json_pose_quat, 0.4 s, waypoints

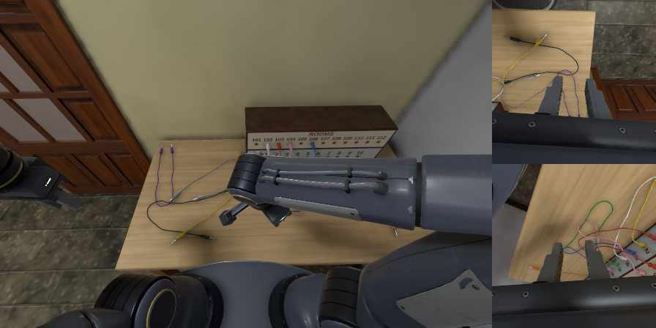R 274 -72 285, 19 -29 -94, 82 58 -1, 28. L 240 390 384, 10 -1 -99, 4 100 0, 29. Base. Head 0 52. Camera 46 1 773, 61 0 -79, 0 -100 0
{"right": {"position": [0.274, -0.072, 0.285], "rotation": [0.154, 0.453, 0.874, -0.085], "gripper": 0.028}, "left": {"position": [0.240, 0.390, 0.384], "rotation": [0.053, 0.022, 0.998, -0.003], "gripper": 0.029}, "base": [0.000, 0.000, 0.000], "head": [0.001, 0.909]}

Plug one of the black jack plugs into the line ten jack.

{"right": {"position": [0.284, 0.043, 0.249], "rotation": [0.168, 0.638, 0.737, -0.147]}, "left": {"position": [0.240, 0.391, 0.383], "rotation": [0.052, 0.022, 0.998, -0.005]}}
